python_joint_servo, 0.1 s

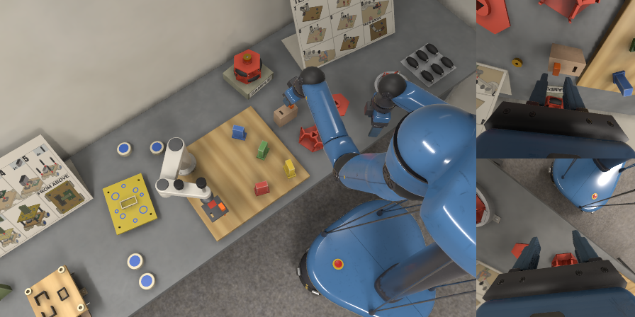R joints -26 -10 114 0 -103 -22, 341 -89 134, 0 0 -100, -75 66 0, 64. L joints -20 17 77 -7 -75 21, 589 61 118, 34 0 -94, -1 100 0, 32. Torso joints 819. Base. Camera 4 615 1400, 36 -19 -91, -57 -82 -5
right.servo_j([-0.453, -0.178, 1.984, 0.001, -1.805, -0.391])
right.gripper.move(0.064)
left.servo_j([-0.344, 0.293, 1.338, -0.124, -1.303, 0.368])
left.gripper.move(0.032)
torso.move(0.819)
base.move(0.000, 0.000, 0.000)

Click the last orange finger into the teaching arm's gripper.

left.servo_j([-0.342, 0.286, 1.317, -0.118, -1.267, 0.361])
